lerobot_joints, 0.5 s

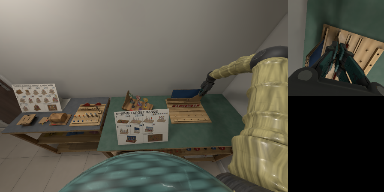R joints 113 39 4 64 -25 -47 75, 811 -674 951, 0 0 -100, -100 4 0, 5. Torso joints 814. Base. Camera 132 -8 1665, 70 -5 -71, -8 -100 0
{"j1.pos": 112.9, "j2.pos": 38.7, "j3.pos": 3.9, "j4.pos": 64.3, "j5.pos": -24.5, "j6.pos": -47.0, "j7.pos": 74.6, "grip.pos": 4, "t1.pos": 814.3, "forward.pos": 0.0, "left.pos": 0.0, "turn_left.pos": 0.0}

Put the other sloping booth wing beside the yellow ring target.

{"j1.pos": 118.9, "j2.pos": 38.5, "j3.pos": 3.0, "j4.pos": 68.4, "j5.pos": -27.2, "j6.pos": -49.0, "j7.pos": 73.2, "grip.pos": 0, "t1.pos": 815.1, "forward.pos": 0.0, "left.pos": 0.0, "turn_left.pos": 0.0}
